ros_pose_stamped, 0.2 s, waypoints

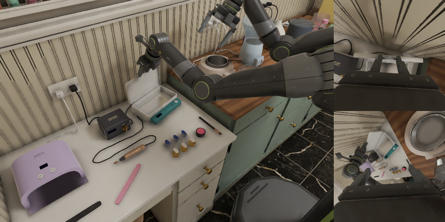R 602 102 344, 15 54 -83, -46 -70 -54, 110. L 771 355 185, 49 11 -86, 22 -98 0, 40. Camera -20 816 758, 59 -45 -67, -61 -79 -1
right_pose: {position: {x: 0.6017, y: 0.1016, z: 0.3437}, orientation: {x: -0.923, y: 0.250, z: -0.003, w: 0.292}}
right_gripper: {position: 0.1100}
left_pose: {position: {x: 0.7711, y: 0.3549, z: 0.1846}, orientation: {x: -0.960, y: -0.105, z: -0.259, w: 0.028}}
left_gripper: {position: 0.0399}

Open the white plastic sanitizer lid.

right_pose: {position: {x: 0.6019, y: 0.1019, z: 0.3437}, orientation: {x: -0.923, y: 0.250, z: -0.003, w: 0.292}}
left_pose: {position: {x: 0.7710, y: 0.3549, z: 0.1840}, orientation: {x: -0.959, y: -0.105, z: -0.262, w: 0.031}}
left_gripper: {position: 0.0549}
